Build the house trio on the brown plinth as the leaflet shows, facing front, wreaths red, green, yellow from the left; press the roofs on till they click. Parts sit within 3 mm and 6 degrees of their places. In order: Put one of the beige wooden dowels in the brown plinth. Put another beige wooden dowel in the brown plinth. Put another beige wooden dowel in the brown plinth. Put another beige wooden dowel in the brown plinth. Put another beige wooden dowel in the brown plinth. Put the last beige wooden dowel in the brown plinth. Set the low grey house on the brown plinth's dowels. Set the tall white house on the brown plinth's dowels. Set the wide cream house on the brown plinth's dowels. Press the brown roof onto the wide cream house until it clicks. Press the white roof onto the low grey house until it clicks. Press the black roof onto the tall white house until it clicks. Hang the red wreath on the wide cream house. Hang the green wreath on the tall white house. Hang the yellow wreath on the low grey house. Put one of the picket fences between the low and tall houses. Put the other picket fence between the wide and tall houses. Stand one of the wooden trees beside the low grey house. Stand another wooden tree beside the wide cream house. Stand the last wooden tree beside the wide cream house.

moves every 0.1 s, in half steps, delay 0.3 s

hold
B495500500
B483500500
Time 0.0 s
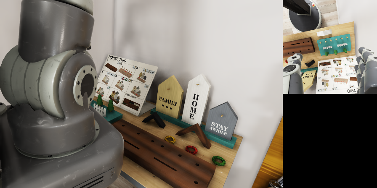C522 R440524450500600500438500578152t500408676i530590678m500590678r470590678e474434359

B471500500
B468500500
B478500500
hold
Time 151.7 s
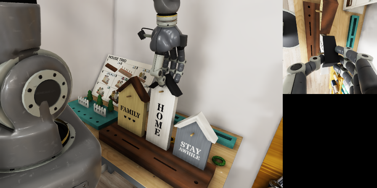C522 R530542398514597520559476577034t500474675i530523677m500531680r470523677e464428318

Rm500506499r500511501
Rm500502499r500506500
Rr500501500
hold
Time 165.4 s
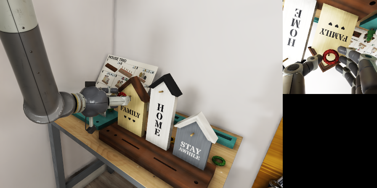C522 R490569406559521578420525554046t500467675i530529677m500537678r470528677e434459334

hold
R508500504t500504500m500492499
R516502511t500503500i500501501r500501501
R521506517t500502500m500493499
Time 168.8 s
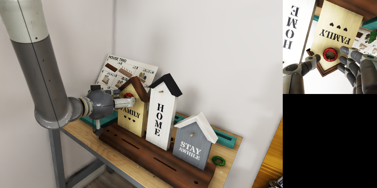C522 R493571409558519579419526553053t500461676i530536678m500537678r470537678e437463336

R491498489
R488496484
R484494479497500500500
R488494481494500502500
R496494485490500507500
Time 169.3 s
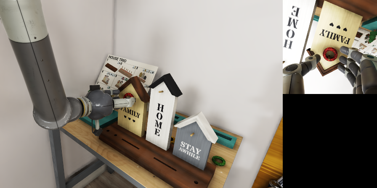C522 R492571408558519579419526553053t500461676i530536678m500537678r470537678e436462335

R506494485486500511500
R514490479478502514500
R527486472473504518500
R540484467472504519500
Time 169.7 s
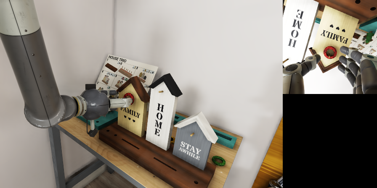C522 R491570404557525578418526552053t500461676i530536678m500537678r470537678e433456331

R550484464469504519500
R556486462467504520500
R561486461469504521500
R561488461469504521500
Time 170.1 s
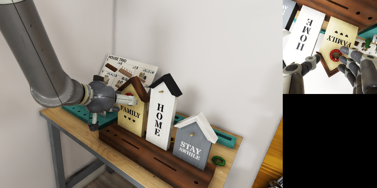C522 R497568398555546570416526548053t500461676i530536678m500537678r470537678e429445318

R558490463469502519500t500495500i500505500m500504500r500505500
R545492470477502515500
R538494474481502512500m500504500
R536492478483500511500
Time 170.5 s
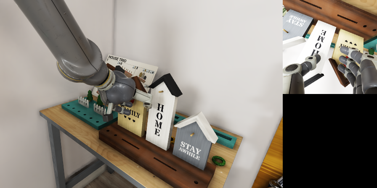C522 R510565389548568555414525544053t500461676i530536678m500537678r470537678e433441307

R539490475483500513500
R545490470484500515500e554512459
R547488469482498516500e548516471
R554484466479496519500
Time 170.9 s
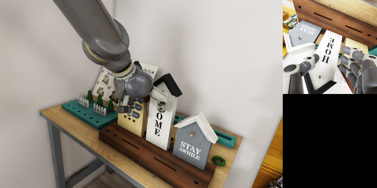C522 R519564383542580544412523541061t500457676i530541678m500541678r470541678e443441298

R570478457477496523500
R582472450474496525500
R585468450474496525500
R577470459477496523500
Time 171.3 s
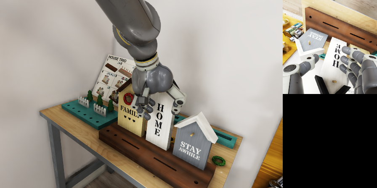C522 R530561375530590531409518537061t500457676i530541678m500541678r470541678e455446292

R567474466479498521500
R561478474480498520500
R548484484482498516500
R534492492483500513500
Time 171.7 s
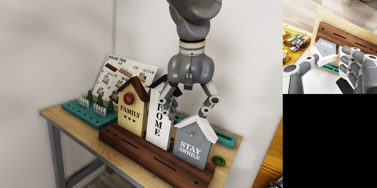C522 R547554365512598515405507531061t500457676i530541678m500541678r470541678e468458295

R517498499486500508500
R505502504491500504500
R501502502
hold
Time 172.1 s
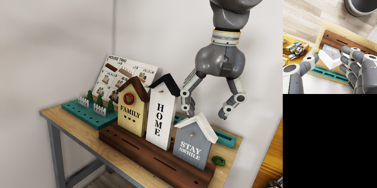C522 R556550361500600503405499530061t500457676i530541678m500541678r470541678e476472303

hold
hold
B504500500
B516500500
